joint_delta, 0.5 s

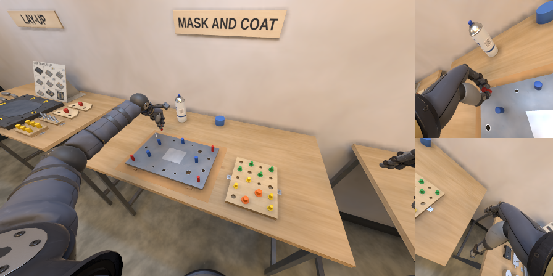R joints 94 86 -74 123 -101 77 -142, 460 -370 278, 0 0 -100, 100 0 0, 96, tips 15 -12 123, 21 106 124, 4 106 125, -13 107 122, -28 104 102. L joints 58 54 -47 71 52 -64 26, 664 469 120, 0 -1 -100, -96 -27 0, 4, tips 16 -36 124, 24 -54 125, 6 -57 125, -10 -43 56, -22 -42 51. Torso joints 735. Base. Head 18 41. Camera 130 26 594, 72 23 -66, 31 -95 0

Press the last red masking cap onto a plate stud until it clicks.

R500500500500501501500500 L509496488390524558440496t500491498i499503499m499507497r500500500l501500501 B500500500
